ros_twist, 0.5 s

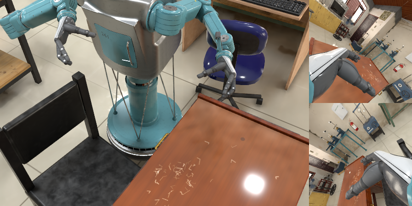R 453 118 447, 12 98 -14, 93 -16 -33, 96, tips 15 -12 123, 21 106 124, 4 106 125. L 212 490 273, 96 -24 -13, -23 -97 6, 96, tips 15 12 123, 21 -106 124, 4 -106 125. Camera 1043 832 1110, -56 -40 -72, -56 83 -3

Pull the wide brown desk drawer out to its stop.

right_twist: {linear: {x: -0.003, y: 0.000, z: 0.108}, angular: {x: 0.00, y: -0.02, z: 0.00}}
right_gripper: {position: 0.096}
right_thumb: {thumb_x: 0.000, thumb_y: 0.000, thumb_z: 0.000}
right_index: {index_x: 0.000, index_y: 0.000, index_z: 0.000}
right_middle: {middle_x: 0.000, middle_y: 0.000, middle_z: 0.000}
left_twist: {linear: {x: -0.002, y: 0.000, z: 0.104}, angular: {x: 0.00, y: -0.02, z: 0.00}}
left_gripper: {position: 0.096}
left_thumb: {thumb_x: 0.000, thumb_y: 0.000, thumb_z: 0.000}
left_index: {index_x: 0.000, index_y: 0.000, index_z: 0.000}
left_middle: {middle_x: 0.000, middle_y: 0.000, middle_z: 0.000}
